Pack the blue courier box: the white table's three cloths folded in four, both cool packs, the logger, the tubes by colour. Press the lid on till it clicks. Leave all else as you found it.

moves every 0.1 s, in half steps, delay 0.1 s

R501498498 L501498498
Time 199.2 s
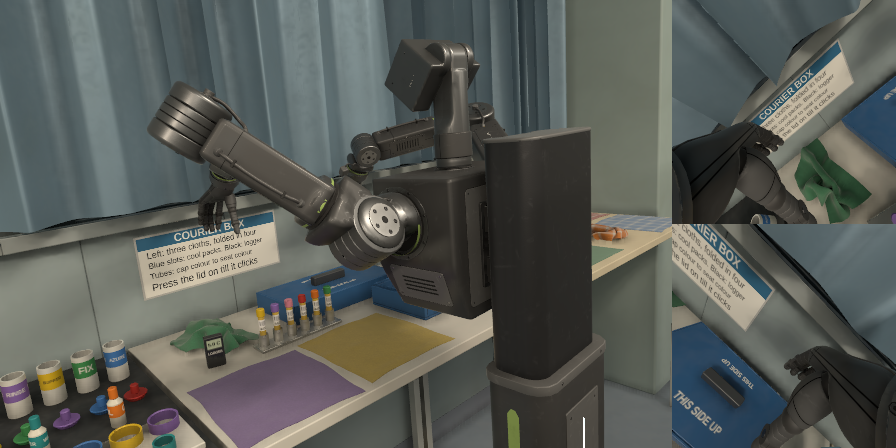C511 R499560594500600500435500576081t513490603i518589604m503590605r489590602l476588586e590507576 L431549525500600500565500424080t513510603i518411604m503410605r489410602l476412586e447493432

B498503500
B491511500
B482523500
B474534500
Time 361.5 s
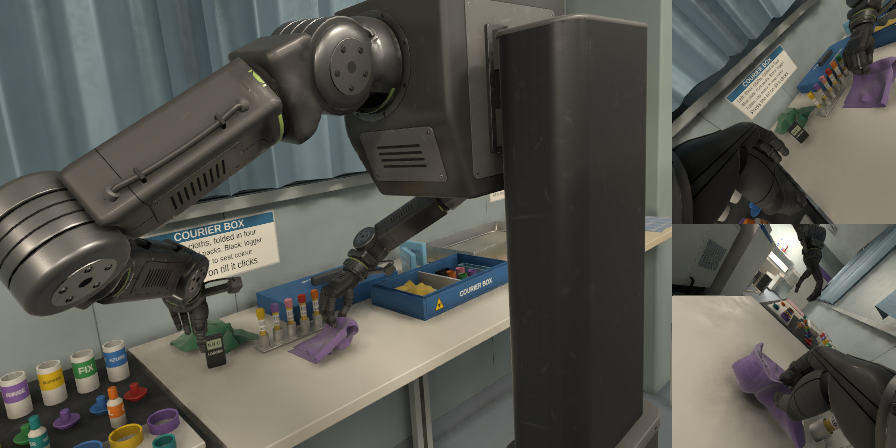C511 R491610518482597486422477442000t513536602i517550605m503549604r490545603l477546592e572531517 L432583451496598517527517405045t512490604i518432605m503432605r489431602l477429592e438518351

R548508540
R548504540
R548500540
R548498540
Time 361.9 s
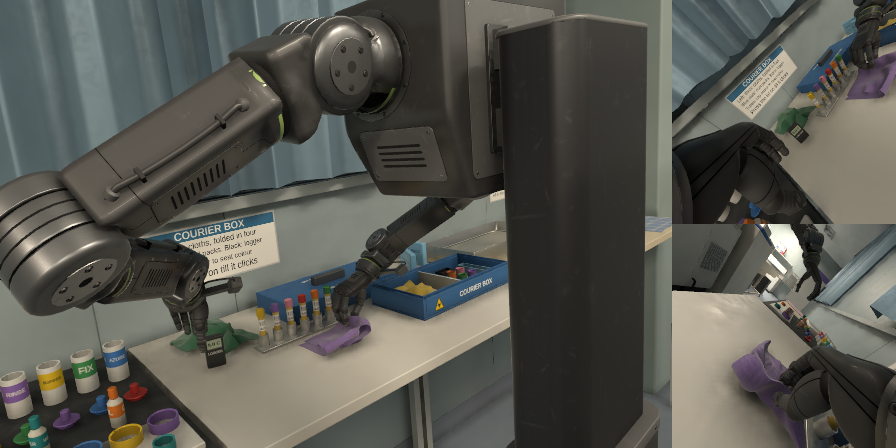C511 R498611525480597485422476442000t513536602i517550605m503549604r490545603l477546592e575531517 L432583451496598517527517405045t512490604i518432605m503432605r489431602l477429592e438518351

R548498540
R547498538
R547500538
R545500537
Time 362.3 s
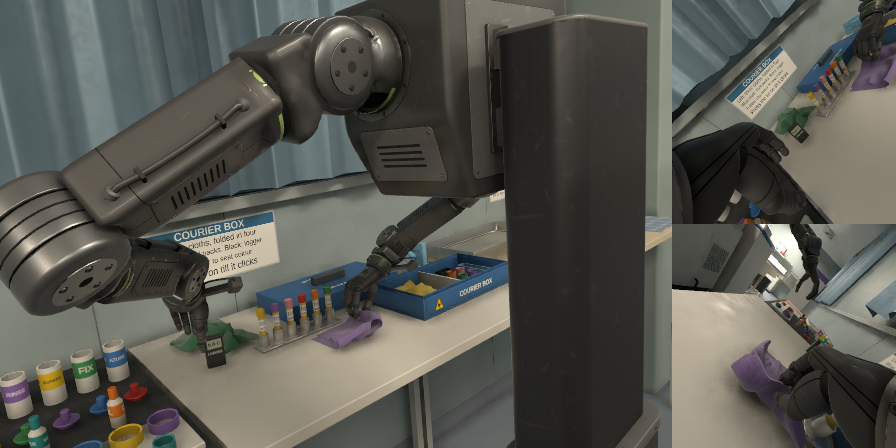C511 R505611531480597485422476442000t513536602i517550605m503549604r490545603l477546592e578531517 L432583451496598517527517405045t512490604i518432605m503432605r489431602l477429592e438518351

R537500531
R528500523e497494505
R516498512
hold
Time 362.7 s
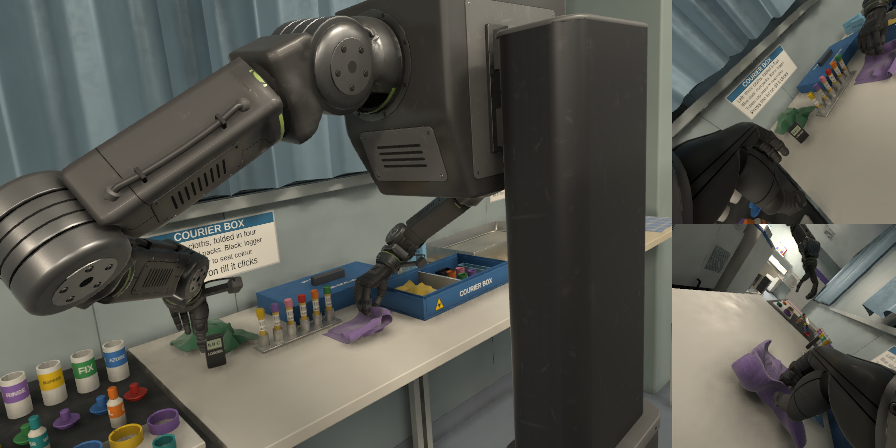C511 R510611536480597485422476442000t513536602i517550605m503549604r490545603l477546592e578530518 L432583451496598517527517405045t512490604i518432605m503432605r489431602l477429592e438518351

R504498501
hold
hold
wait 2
R503498497 L503498497 B501500500
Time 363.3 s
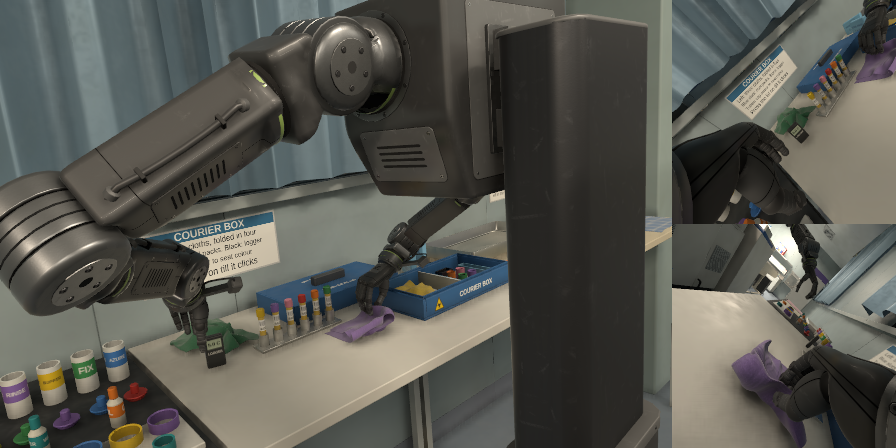C511 R511611536481597485422476442000t513536602i517550605m503549604r490545603l477546592e578530518 L432583451496598517527517405045t512490604i518432605m503432605r489431602l477429592e438518351

R502498493 L504498493 B502499500
R503500489 L503500489 B504498500
R504500484 L504500484 B505496500
R505500482 L505500482 B507496500
